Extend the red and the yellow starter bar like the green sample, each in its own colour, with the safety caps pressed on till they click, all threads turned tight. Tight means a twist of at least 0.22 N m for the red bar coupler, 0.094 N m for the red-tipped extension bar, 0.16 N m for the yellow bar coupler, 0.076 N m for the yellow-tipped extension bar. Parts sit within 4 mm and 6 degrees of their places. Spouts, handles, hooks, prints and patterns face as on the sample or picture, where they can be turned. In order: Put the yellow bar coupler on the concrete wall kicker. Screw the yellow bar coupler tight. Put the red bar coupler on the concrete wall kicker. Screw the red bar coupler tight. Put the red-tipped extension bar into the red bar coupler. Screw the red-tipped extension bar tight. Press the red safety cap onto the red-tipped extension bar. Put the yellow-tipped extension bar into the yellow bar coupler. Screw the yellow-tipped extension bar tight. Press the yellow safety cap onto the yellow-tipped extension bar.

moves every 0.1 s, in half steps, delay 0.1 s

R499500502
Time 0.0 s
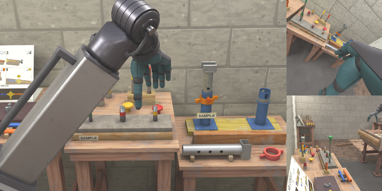C525 R494582430501600501528499596093t515490622i521603619m504605623r487605619l472601598e475551399

hold
Ri501500500r500493502l500498501
Ri502500500m501500500r500464501l501481507
Rm502500500r501442485l504457503
Rm502500500r503438464l509439482
Ri501500500r504460461l509451468
Rr503483471
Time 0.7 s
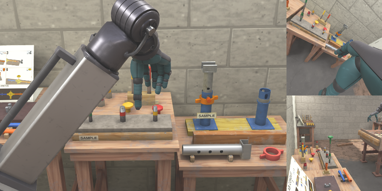C525 R494582430501600501528499596093t515490622i523603619m506605623r488548608l475559602e475551399

Rr501496487l503492484
Rl502498494
R501498503r500500498
R501492503r500500498l501500498e501492503
R501484504e497482501
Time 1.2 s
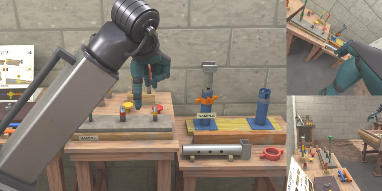C525 R495582430501600501528499596093t515490622i524603619m506605623r491532579l481532572e475551399

R499474504e498474499
R499468502e500468500
R499460502e501460498
R501454503e500454500
R501448503e500448500
